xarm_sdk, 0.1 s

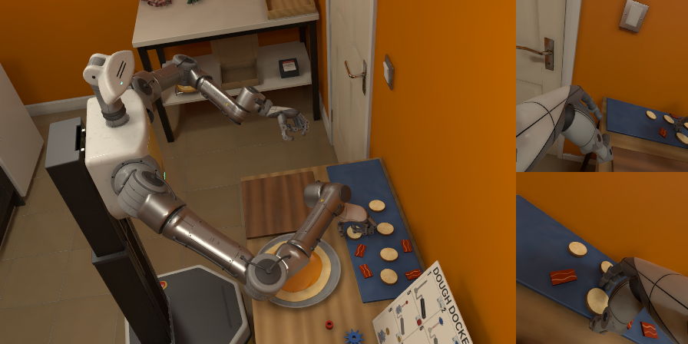R 680 -244 27, 0 -1 -100, 98 -22 0, 62, tips 12 12 134, 26 90 136, 7 90 136, -11 43 71. L 612 147 134, 16 -75 -64, -98 -21 0, 17, tips 16 -27 123, 18 -74 124, 7 -47 80, -11 -43 71. Base. Camera 295 -1196 1330, 8 71 -70, 97 -22 -12
right.set_servo_cartesian([679.9, -243.8, 26.5, 179.7, 0.4, 77.4])
right.set_gripper_position(507)
right.move_thumb(12.2, 11.8, 134.2)
right.move_index(25.5, 89.5, 135.7)
right.move_middle(7.0, 90.1, 135.6)
right.move_ring(-10.9, 43.4, 71.1)
left.set_servo_cartesian([611.9, 147.0, 134.0, 179.8, -49.9, -77.8])
left.set_gripper_position(141)
left.move_thumb(15.8, -27.2, 122.7)
left.move_index(17.7, -73.8, 123.8)
left.move_middle(7.0, -47.3, 79.9)
left.move_ring(-10.8, -43.3, 71.2)
base.move(0.0, 0.0, 0.0)

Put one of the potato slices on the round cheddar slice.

right.set_servo_cartesian([680.3, -244.4, 24.5, 177.8, 0.1, 77.3])
right.set_gripper_position(509)
right.move_thumb(12.5, 11.5, 134.2)
right.move_index(25.5, 89.2, 135.7)
right.move_middle(7.0, 90.3, 135.6)
right.move_ring(-10.9, 43.5, 70.8)
left.set_servo_cartesian([612.2, 147.0, 133.7, 179.8, -49.8, -77.8])
left.set_gripper_position(139)
left.move_thumb(15.6, -27.2, 122.6)
left.move_index(16.9, -73.8, 123.8)
left.move_middle(6.2, -47.3, 79.6)
left.move_ring(-10.9, -43.2, 71.3)
base.move(0.1, -0.1, 0.0)
